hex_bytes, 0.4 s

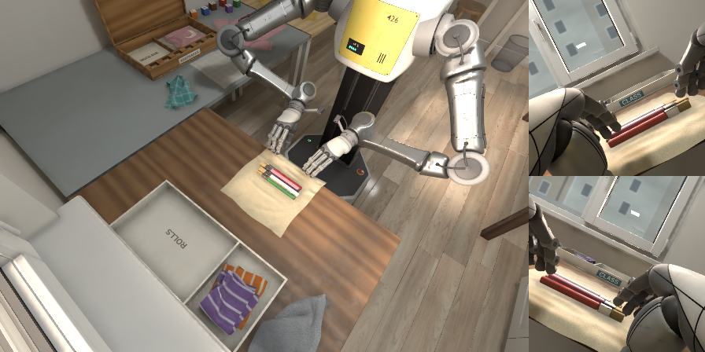R 114 750 633, -17 81 -56, -53 -55 -64, 77, tips 11 6 134, 25 102 136, 6 97 135, -11 99 131. L 217 750 551, -51 82 -27, 53 55 64, 77, tips 11 -4 134, 25 -98 135, 7 -97 135, -12 -98 131. Base. Camera 774, 5 83 56, 100 -6 0

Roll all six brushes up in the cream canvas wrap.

80080080080080080058C8038498018007CE8097FF7F4800800800800800800800800800800414800800800800800800800800800800800800800800800
